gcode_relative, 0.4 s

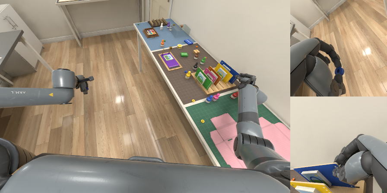R 700 -594 95, 85 32 -42, 38 -92 7, 0, tips 16 42 122, 24 55 124, 6 55 125, -13 41 58. L 491 375 131, -1 0 -100, -87 -50 1, 5, tips 16 -31 107, 25 -60 109, 6 -45 65, -13 -42 58. Base. Head 4 56. Camera 124 2 640, 56 4 -83, 7 -100 0

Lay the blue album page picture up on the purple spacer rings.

T1 G91 G1 X-1.0 Y1.0 Z79.3 A0.2 B0.3 C0.2 S0.0
T1 M100 (ring) -0.1 0.9 -1.3
T2 G91 G1 X0.0 Y0.0 Z0.0 A0.0 B0.0 C0.0 S0.0
